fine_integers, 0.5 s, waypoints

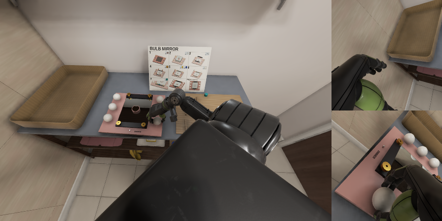R 346 -240 43, 0 0 -100, 70 72 0, 45, tips 16 15 124, 25 75 125, 6 76 125, -10 43 56, -22 42 51. L 442 274 450, 0 0 -100, -100 0 0, 96, tips 15 12 123, 21 -106 124, 4 -106 125, -13 -107 122, -28 -104 102. Base. Head -44 55. Camera 74 -49 620, 41 -40 -82, -69 -72 0
34590,-24049,4257,11811,29083,16,4475,1634,1537,12405,2479,7464,12474,606,7561,12458,-1026,4290,5578,-2212,4209,5112,44207,27392,44966,22198,-22186,-10,9600,1508,1201,12308,2109,-10565,12424,400,-10619,12530,-1253,-10691,12154,-2812,-10436,10222,0,0,0,-7679,9613

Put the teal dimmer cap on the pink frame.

34552,-24146,4264,11813,29088,27,5684,1519,1003,12399,2351,8236,12478,613,8264,12511,-1012,3892,6304,-2114,3957,5693,44175,27360,44974,22202,-22188,8,9600,1508,1201,12308,2109,-10565,12424,400,-10619,12530,-1253,-10691,12154,-2812,-10436,10222,-7,2,-1,-7653,9605
